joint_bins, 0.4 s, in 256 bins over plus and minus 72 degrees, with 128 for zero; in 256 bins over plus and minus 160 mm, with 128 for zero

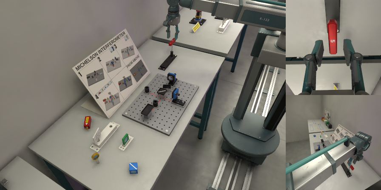R joints 76 98 96 96 0 -98 -77, 206 -627 157, 0 0 -100, 1 -100 0, 38. Torso joints 685. Base. Camera 1318 -129 800, -61 -41 -68, -51 86 -6

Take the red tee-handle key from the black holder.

128 122 126 126 127 135 130 101 128 128 128 128
